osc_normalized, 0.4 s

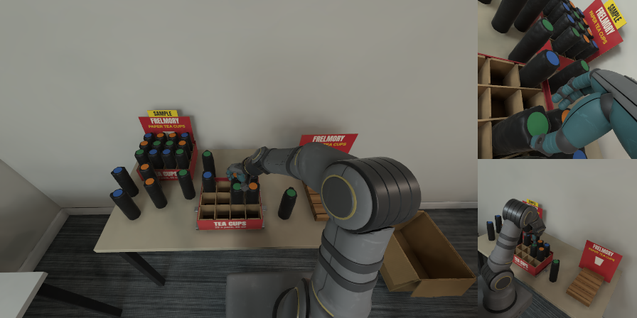R 471 156 959, 2 0 -100, 71 70 1, 48, tips 13 9 105, 17 69 105, 4 69 105. Base. Camera 20 157 1541, 70 -2 -71, -2 -100 0

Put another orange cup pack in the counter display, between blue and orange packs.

[-0.002, 0.001, 0.005, 0.000, 0.000, 0.000, -0.18, 0.000, 0.000, 0.000, 0.000, 0.000, 0.000, 0.000, 0.000, 0.000, 0.000, 0.000, 0.000]
